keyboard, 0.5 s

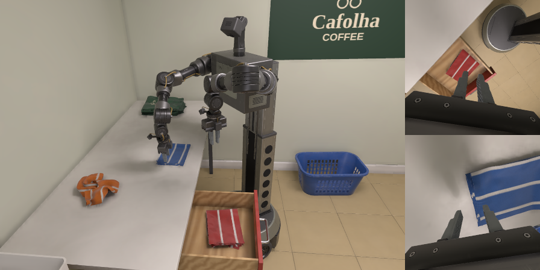R -246 854 1389, 2 98 20, 14 -20 97, 45. L 30 652 1189, 0 100 1, 89 -1 46, 20. Base. Camera 1723, -2 46 89, 100 4 0

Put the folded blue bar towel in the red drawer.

R> d5 r1 w29 k4 z10
